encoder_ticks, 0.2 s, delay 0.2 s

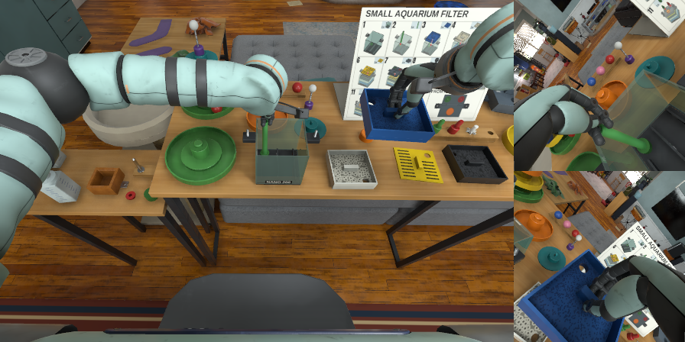R joints 74 90 -62 130 92 -81 89, 428 -272 233, 1 0 -100, 100 -1 1, 7, tips 14 28 105, 20 49 105, 7 47 105. L joints 86 30 -80 96 77 -92 113, 495 -25 133, 1 0 -100, -100 8 -1, 0, tips 13 -54 99, 20 -39 102, 4 -25 92. Torso joints 351. Base. Head 0 54. Camera 77 -2 545, 56 0 -83, 0 -100 0
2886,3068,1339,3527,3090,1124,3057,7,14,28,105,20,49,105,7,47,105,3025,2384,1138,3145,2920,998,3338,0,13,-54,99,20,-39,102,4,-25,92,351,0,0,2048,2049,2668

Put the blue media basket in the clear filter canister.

2887,3067,1339,3524,3092,1124,3055,0,14,45,99,19,44,103,5,37,99,3031,2391,1144,3149,2936,995,3334,21,12,-22,105,22,-58,105,4,-59,106,350,0,0,2048,2047,2667
